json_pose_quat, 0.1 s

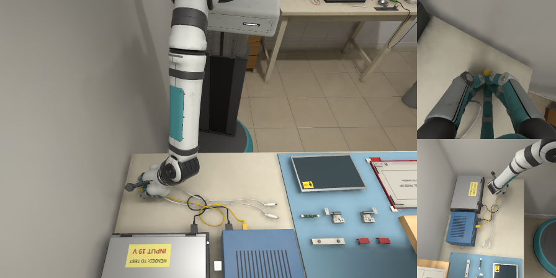R 659 -126 842, 2 -58 -82, -96 22 -18, 6, tips 0 -11 146, 10 -3 145, 5 9 145, -4 11 146, -12 -6 146. Base. Camera 878 130 1525, -55 -11 -82, -20 98 0
{"arm": {"position": [0.659, -0.126, 0.842], "rotation": [0.172, 0.573, -0.762, 0.248], "gripper": 0.006, "thumb": [0.000, -0.011, 0.146], "index": [0.010, -0.003, 0.145], "middle": [0.005, 0.009, 0.145], "ring": [-0.004, 0.011, 0.146], "little": [-0.012, -0.006, 0.146]}, "base": [0.000, 0.000, 0.000]}

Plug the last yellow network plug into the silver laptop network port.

{"arm": {"position": [0.659, -0.126, 0.859], "rotation": [0.173, 0.573, -0.762, 0.247], "gripper": 0.000, "thumb": [0.000, -0.006, 0.143], "index": [0.003, -0.001, 0.142], "middle": [0.002, 0.003, 0.142], "ring": [-0.002, 0.002, 0.141], "little": [-0.004, -0.001, 0.141]}}
